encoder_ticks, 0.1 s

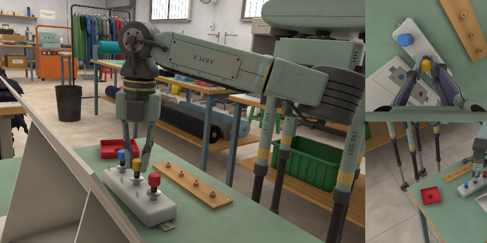R joints -27 100 79 93 79 100 76, 722 -184 892, 0 0 -100, -59 81 0, 21. Torso joints 579. Camera 1133 233 1143, -77 -58 -27, -61 79 7
1740,3186,2947,3104,2950,3187,2915,21,579

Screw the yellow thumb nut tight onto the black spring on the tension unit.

1737,3198,2960,3103,2938,3175,3238,12,580
